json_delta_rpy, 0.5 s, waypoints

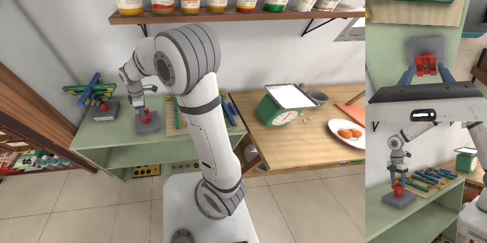R 486 308 115, 1 1 -100, -99 -13 -1, 63. Base. Camera -2 142 610, 62 -7 -78, -11 -99 0

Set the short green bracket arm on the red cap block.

{"arm": {"position": {"x": 64.2, "y": -177.6, "z": 20.7}, "rotation": {"roll": -0.1, "pitch": 0.1, "yaw": -1.0}, "grip": 0.29}, "base": {"forward": -0.3, "left": 0.0, "turn_left": 0.0}}
